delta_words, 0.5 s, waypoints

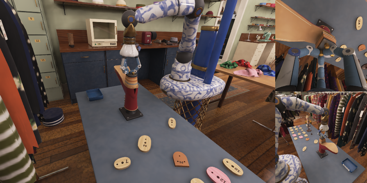R -38 236 674, -1 100 0, 47 0 -89, 11, tips 0 -13 133, 12 7 133, -12 7 133. Base. Camera 1257, 2 46 89, 100 -4 0

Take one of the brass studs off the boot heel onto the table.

R right 1 up 9 close 11t500516487i480488481m521488481 B500500500
